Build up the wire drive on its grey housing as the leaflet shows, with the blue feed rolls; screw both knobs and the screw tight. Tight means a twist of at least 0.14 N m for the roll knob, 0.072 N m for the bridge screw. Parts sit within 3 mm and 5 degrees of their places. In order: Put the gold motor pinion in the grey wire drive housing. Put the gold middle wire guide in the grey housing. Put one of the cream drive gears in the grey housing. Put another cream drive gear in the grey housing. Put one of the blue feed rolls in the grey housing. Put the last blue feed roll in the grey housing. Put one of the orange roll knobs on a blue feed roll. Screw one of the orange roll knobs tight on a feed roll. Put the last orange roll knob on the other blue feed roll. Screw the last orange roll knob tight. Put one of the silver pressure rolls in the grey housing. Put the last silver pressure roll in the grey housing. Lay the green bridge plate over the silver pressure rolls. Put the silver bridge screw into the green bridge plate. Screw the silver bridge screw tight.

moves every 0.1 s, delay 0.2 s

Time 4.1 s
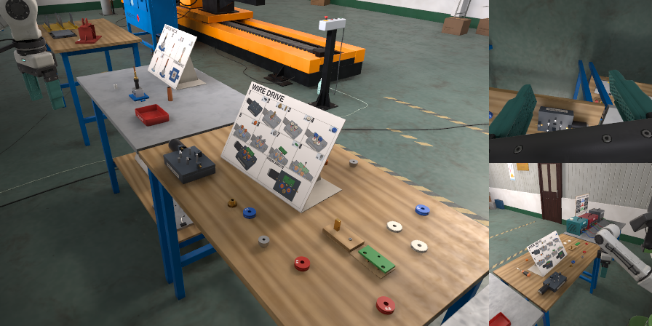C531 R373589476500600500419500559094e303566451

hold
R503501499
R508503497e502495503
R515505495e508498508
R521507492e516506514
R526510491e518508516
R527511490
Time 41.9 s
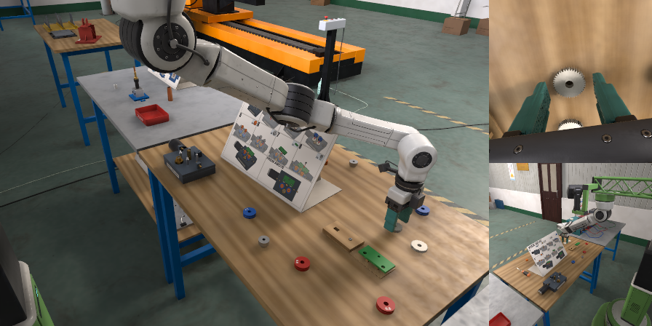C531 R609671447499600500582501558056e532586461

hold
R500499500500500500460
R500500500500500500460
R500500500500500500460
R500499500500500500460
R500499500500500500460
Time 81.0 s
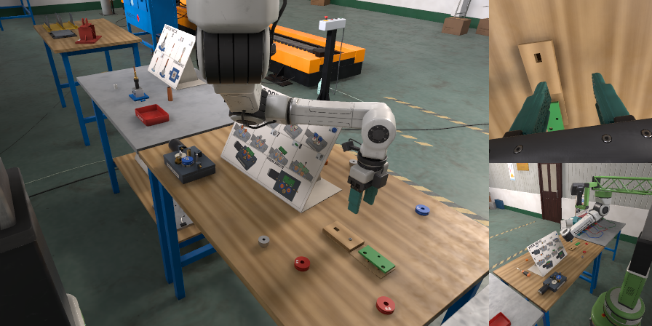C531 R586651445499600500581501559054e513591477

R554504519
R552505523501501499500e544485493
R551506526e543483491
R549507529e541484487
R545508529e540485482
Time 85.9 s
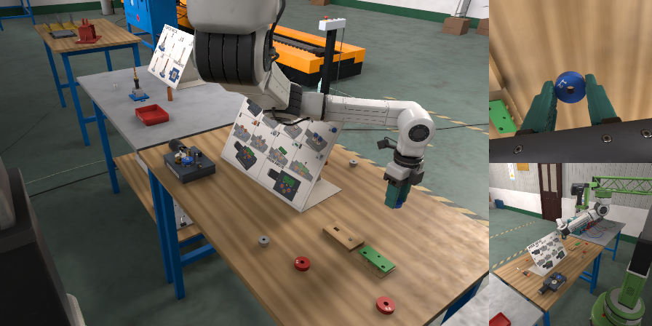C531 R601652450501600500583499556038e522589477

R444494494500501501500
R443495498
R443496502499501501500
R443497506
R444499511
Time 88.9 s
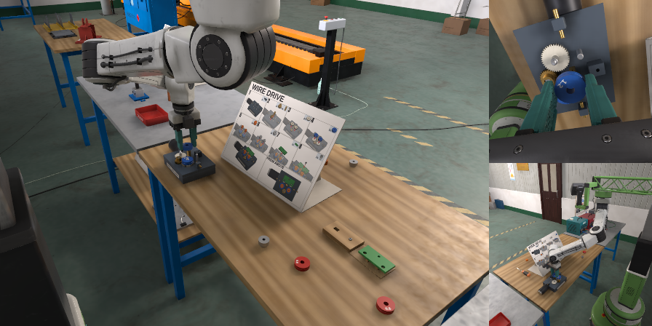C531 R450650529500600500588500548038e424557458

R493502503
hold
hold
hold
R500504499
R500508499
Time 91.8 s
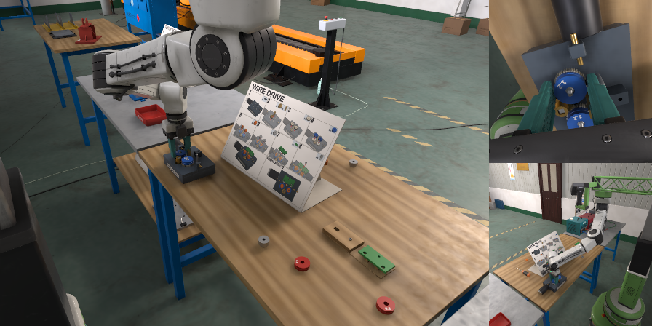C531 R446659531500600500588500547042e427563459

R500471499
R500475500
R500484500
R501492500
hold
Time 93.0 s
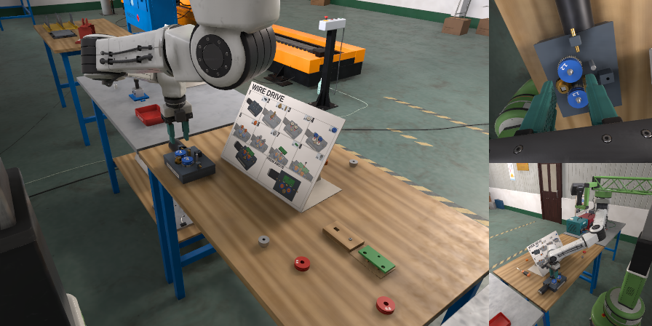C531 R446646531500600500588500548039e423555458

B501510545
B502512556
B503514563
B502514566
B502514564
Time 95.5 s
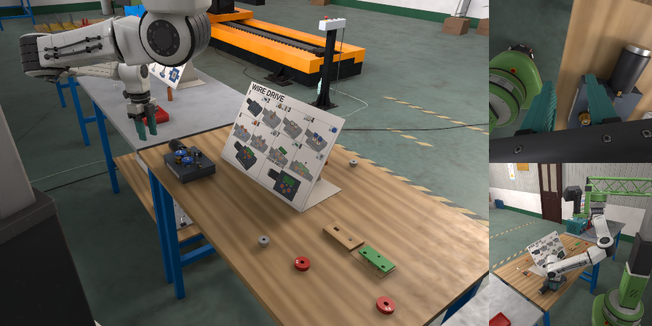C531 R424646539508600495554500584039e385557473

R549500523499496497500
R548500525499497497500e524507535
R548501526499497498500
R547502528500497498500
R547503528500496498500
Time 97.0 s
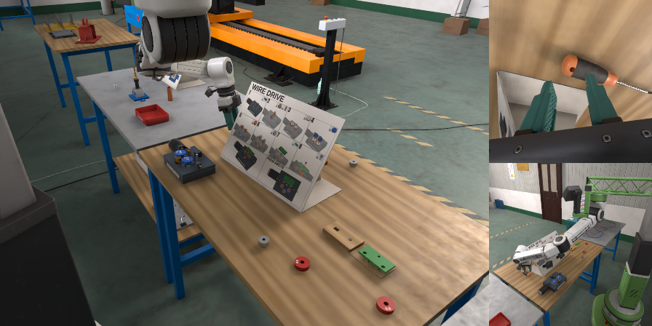C531 R495657577522597491537500593039e439573517

R500508500
R500502500
hold
hold
hold
Re500504498
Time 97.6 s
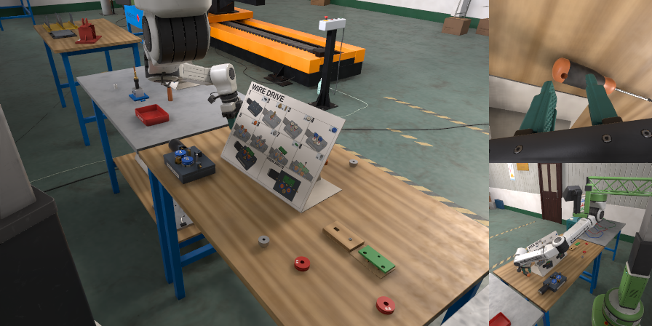C531 R496661577523597491535500594039e442576517

Re501511495
Re502515493
Re503516492
Re505516492
R501500500e506515492
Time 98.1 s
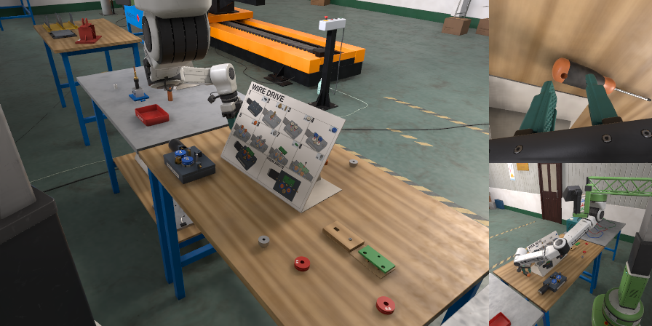C531 R496661577523597491535500594039e442581514

Re507515493
Re506515492
Re507514492
Re508514492
Re509513492
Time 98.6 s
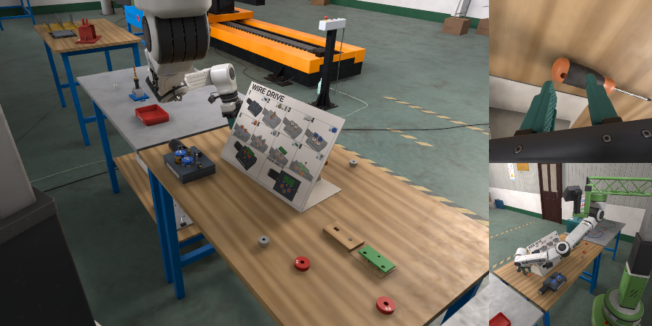C531 R496661577523597491535500594039e446589510

Re510513493
Re509511494
hold
hold
hold
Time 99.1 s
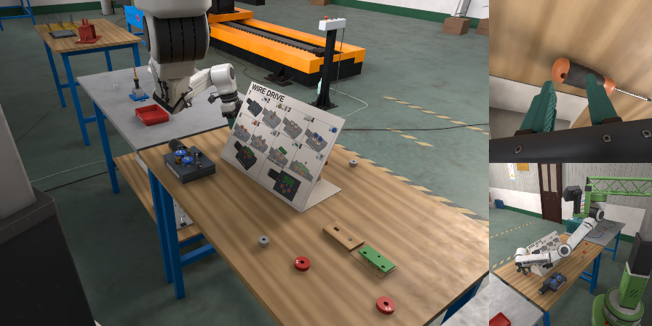C531 R497661577523597491535500594039e450595507

R499493500500504501540
R499484500501508501540
R500474501501512502540
R501466501501514502540
R503457503501516502540
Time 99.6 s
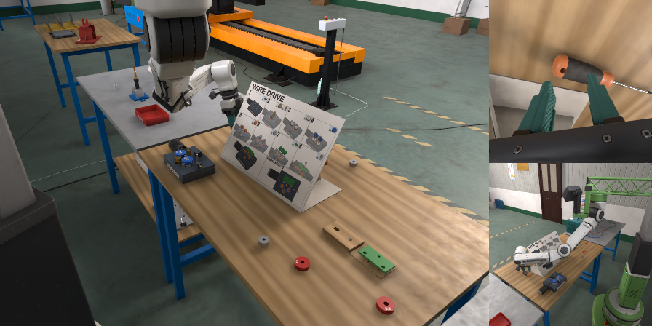C531 R496655577520597490545500589050e449593508

R504451505501516502535
R507448508501516503500
R509449510502515502500
R513450512502516502500
R515451513502516502500
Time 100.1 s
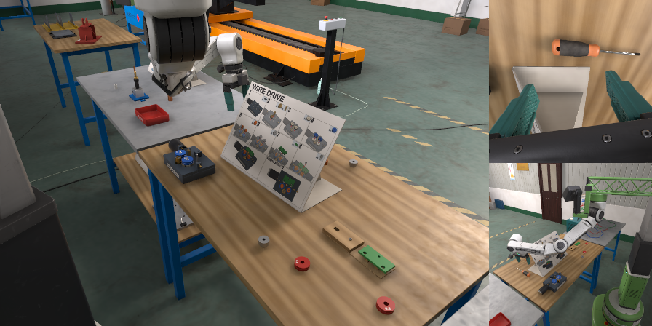C531 R499630581513598488569500572094e450581517

R520452515502516502500
R523454515502515502500
R527457513502515502500
R532460512502516501500
R537464508502516501500
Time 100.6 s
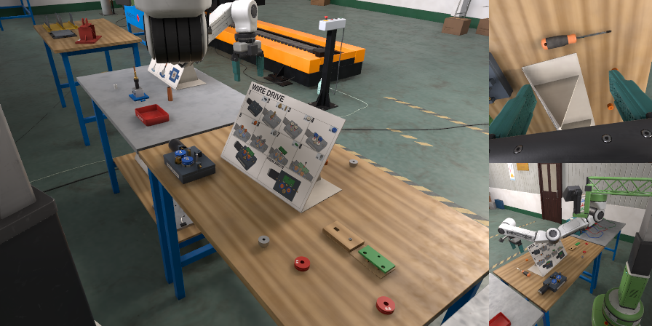C531 R510605588506599489587500549094e462561526

R541468503503516501500
R544473497503515501500
R547477493503515501500
R549483488503516500500
R549487485503516500500
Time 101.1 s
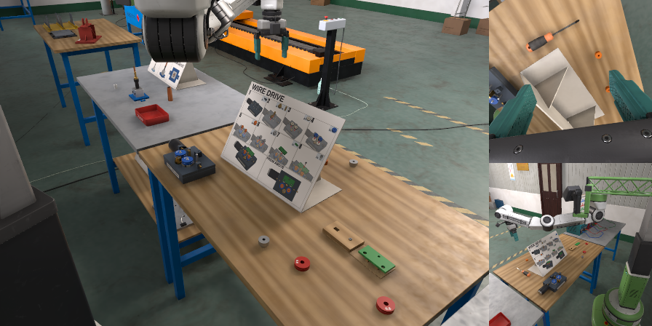C531 R533589589501600493598500522094e482546529

R547492485503515500500
R546494486503515500500
R540497489503516500500
R532500493503516500500
R521504496502512500500
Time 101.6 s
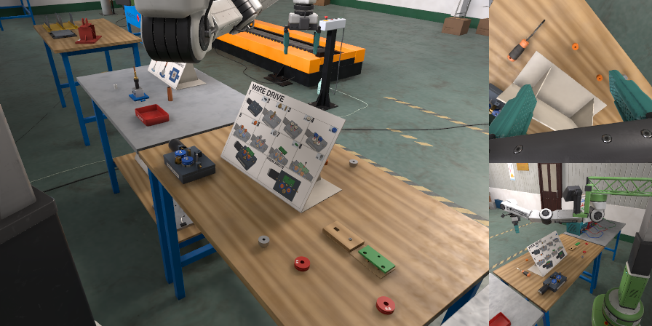C531 R557585581500600498600500492094e499540525

R512506498501508499500
R505505500501504499500
hold
hold
hold
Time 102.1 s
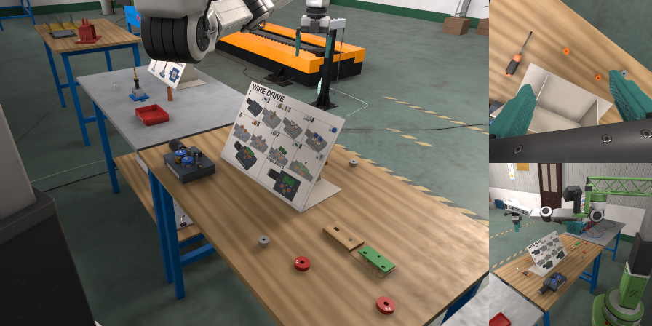C531 R564587580500600500598500479094e504540523

hold
B502501500
B505503500
B509505500
B513507500
B517509500
B520511501
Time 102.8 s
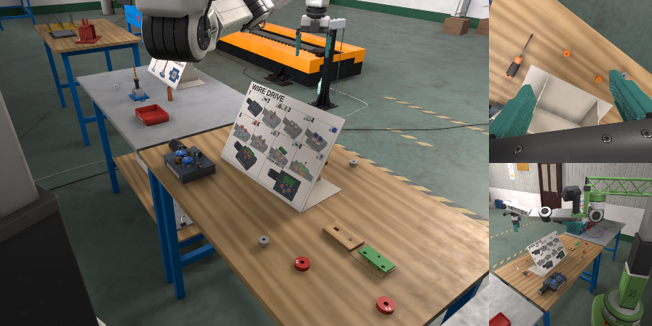C531 R564587583500600500598500479094e504540526

B523513501
B526515500
B528516500
B530517501
B532518501
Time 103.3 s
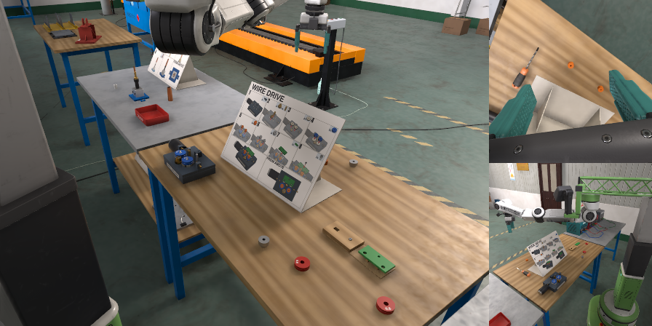C531 R565587598500600500598500479094e506540543

B534519500
B535519500
B535519501
B534520501
B534520500
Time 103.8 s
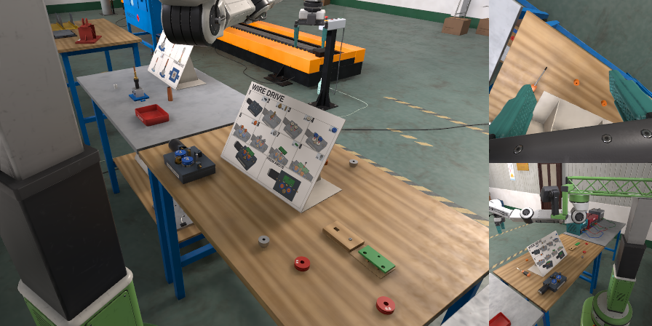C531 R567587620500600500598500480094e508540565

B534519500
B532518501
B530517501
B528515500
B526514500
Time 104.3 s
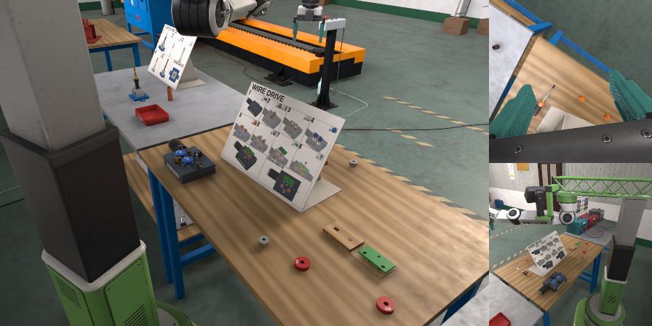C531 R568587641500600500598500480094e509540585

B523513501
B519511500
B516509500
B513507500
B509505500
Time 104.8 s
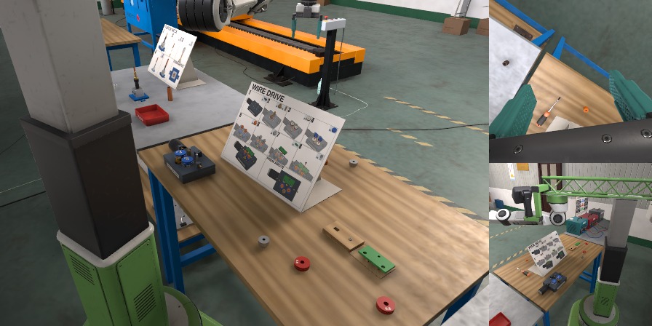C531 R569587656500600500598500480094e510540599

B505503500
hold
hold
hold
R499504494500496500460
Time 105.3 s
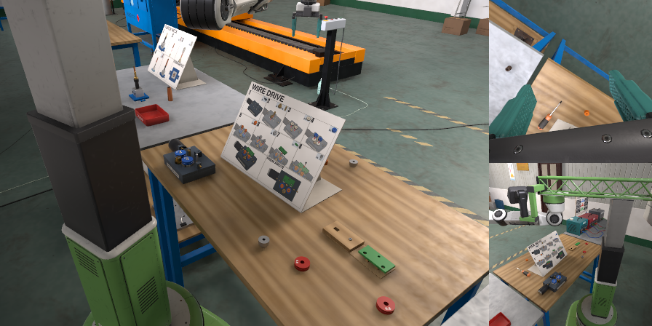C531 R569587660500600500598500480094e510540602

R498509487500491500460
R497516479500486500460
R496520471500484500500
R494526463499483500460
R493530458499483500460e472536499
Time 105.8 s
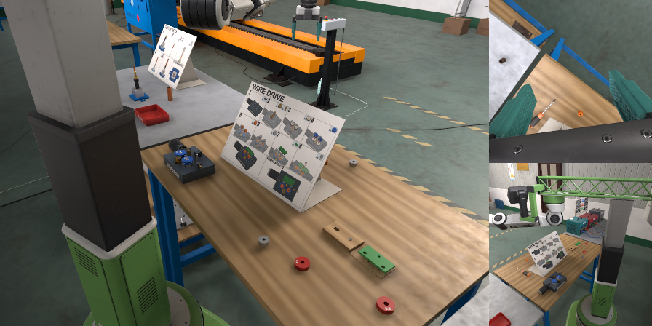C531 R569591655500600501600500492092e505548603

R494532456500483500466e471527499
R494532456500482500500e472520499
R494533455499482500500e475517498
R493534455498483500500e479521495
R493534456499483500500e482522493
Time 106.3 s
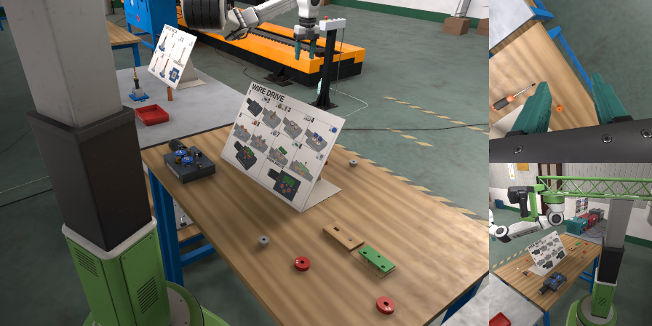C531 R565608631500600501596499527043e487567603

R494534457499482500500e484522492
R494533457499482500500e487525489
R493534456499483500500e490530486
R494534457500483500500
R494534458500483500500
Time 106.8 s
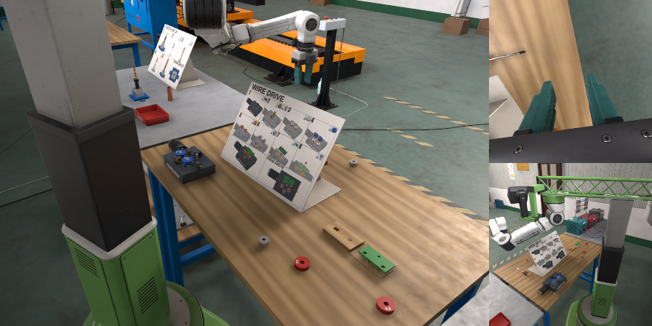C531 R561626607500600500583500556040e479580598

R494535458500483500500
R494536459500482500500
R495536461500482500500
R495535464500483500500
R496532471500483500500
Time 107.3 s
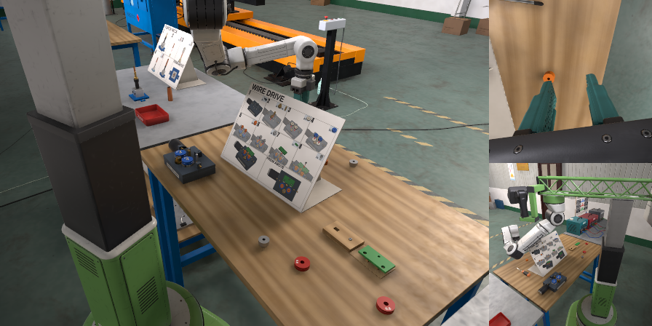C531 R558645585500600500560499580040e475598585

R497527479500484500500
R498521488499487500500
R499515495500491500500
R499508499500495500500
R500503499
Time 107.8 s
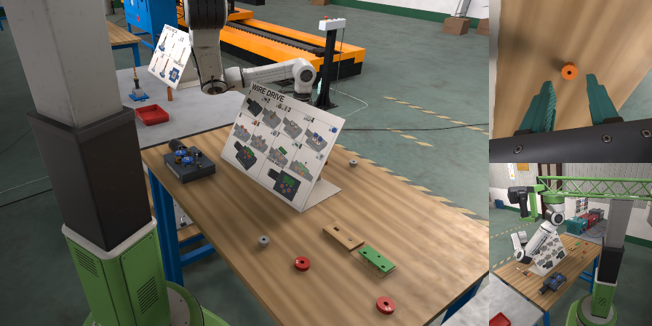C531 R556660573500600500535500593040e473608575

R500500500
hold
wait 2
Re501493508
Re501483518
Re502477524
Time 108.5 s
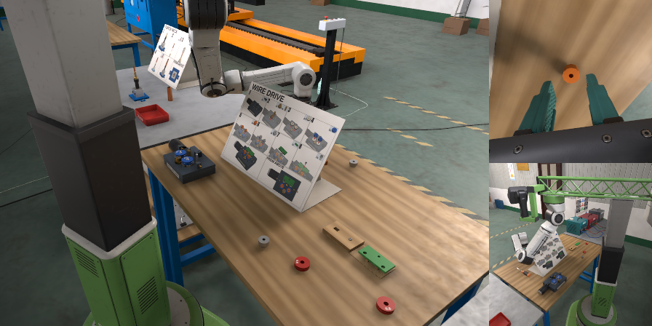C531 R556661573500600500533500594040e473607576

Re503475526
Re505474525
Re506472523
Re508471522
Re509471521
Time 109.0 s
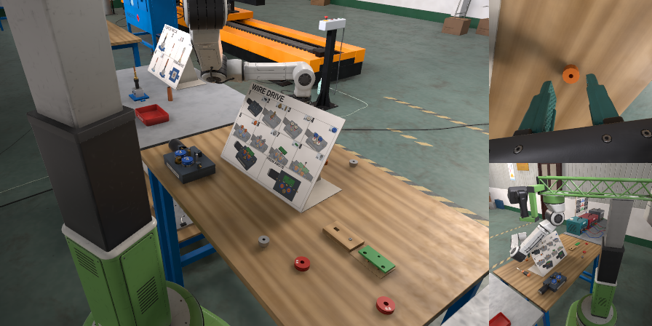C531 R556662573500600500533500594040e475597586

Re509476516
hold
hold
hold
R499507502500495500500
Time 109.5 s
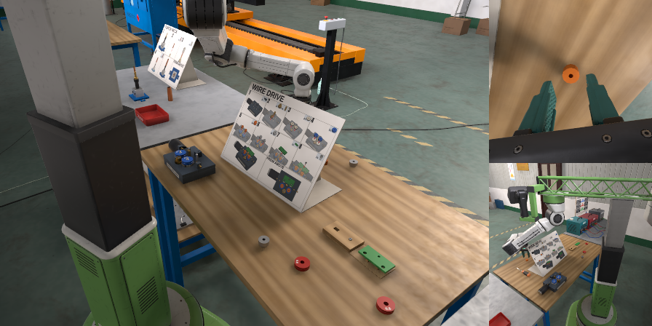C531 R556661573500600500533500594040e479585595

R499515503500491500500
R499519502500493500500
R499518501
R500512500
R500506499
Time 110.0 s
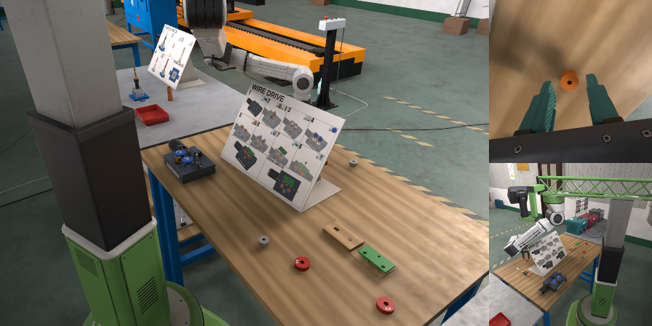C531 R556668574500600500524500597040e478589593

hold
R500501500
R500500500500500500460
hold
hold
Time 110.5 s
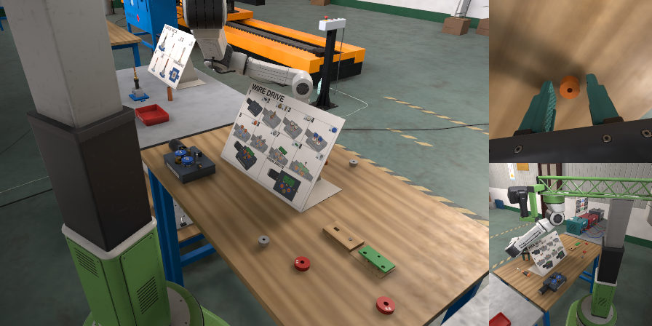C531 R556670574500600500524500597040e478590592

hold
hold
hold
hold
hold
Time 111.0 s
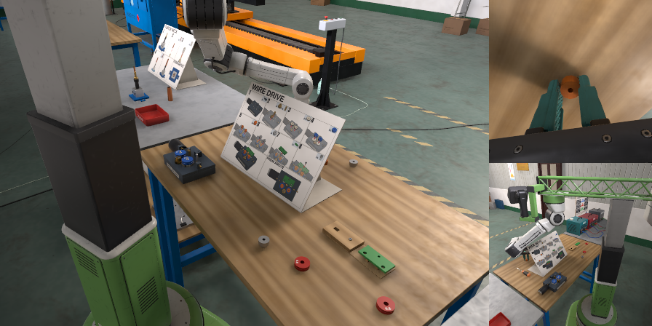C531 R556670574500600500524500597023e478590592

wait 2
R500495500500498500500
R499490501500494500500e498495503
R497484503500489500500
R495480506500484500500
R490477510500482500500
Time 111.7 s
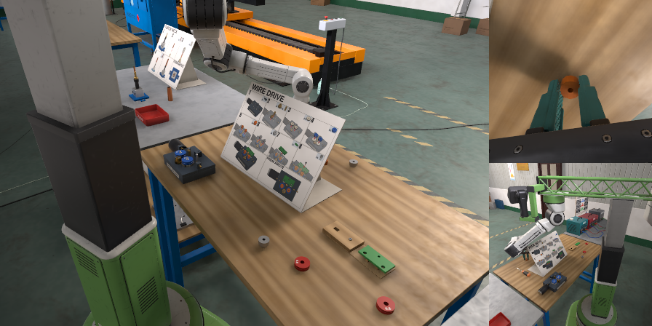C531 R555667574500600500516500599023e477588593

R485476515500481500500
R479476520500481500500
R475479523500482500500
R473482525500482500500
R471484525500482501500e470492500
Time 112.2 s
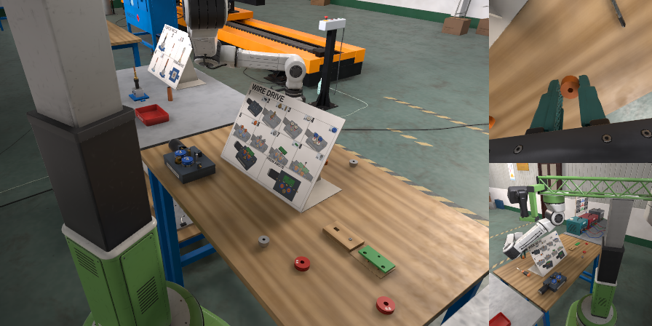C531 R547654583501600500482500598023e465586594

R470486524500482501500e469492498
R469488523500481500500e468494495
R467490522500481500500
R466491521500482500500
R464491519500482500500
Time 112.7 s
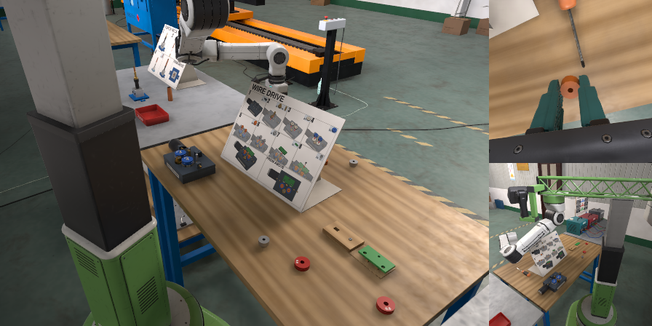C531 R530647596500600500449500586023e448583592

R463492517500481500500
R462493514500481500500
R461494511500482501500e469496483
R460495507500482501500e469496481
R460496503500482500500e469498477
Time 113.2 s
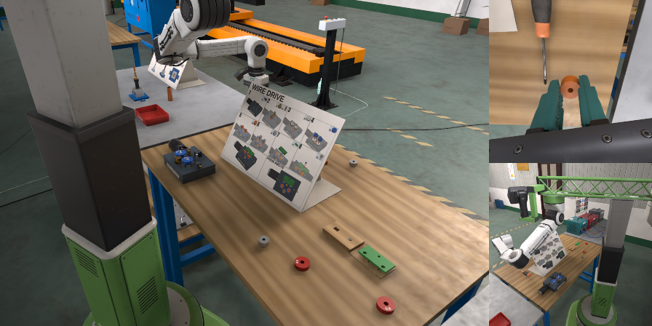C531 R510643605500600500423500564023e430582583

R460496498500482500500
R459497494500482500500
R460498489499482500500
R462498485499481500500
R464499481500481501500
